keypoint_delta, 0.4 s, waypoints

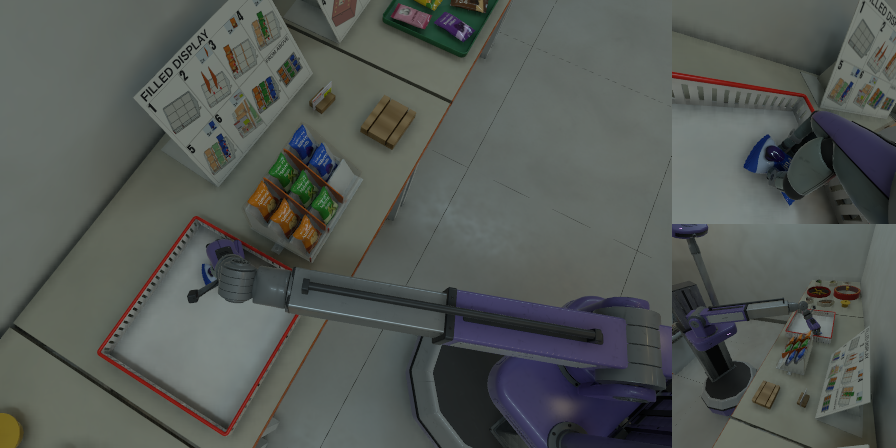R -261 1074 281, -15 98 -11, -37 5 93, 22, tips 18 28 122, 21 66 123, 2 64 123, -9 31 78, -18 32 70. Base. Camera 1097, 1 94 34, 100 -1 0

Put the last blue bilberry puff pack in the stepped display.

R500470500498500504502500496t500503499i500499499m500499500r499500500l500500501 B500500500
